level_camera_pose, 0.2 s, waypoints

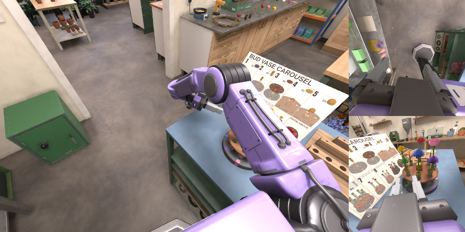R 203 483 458, 91 18 -38, -38 -4 -92, 30. L -542 194 49, 0 100 0, 92 0 38, 94. Base. Head -23 50. Camera 636, 0 76 65, 100 0 0
R551621365591518462462496408030 L364548262500600500592500538094 B500500500 E500500

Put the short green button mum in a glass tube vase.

done
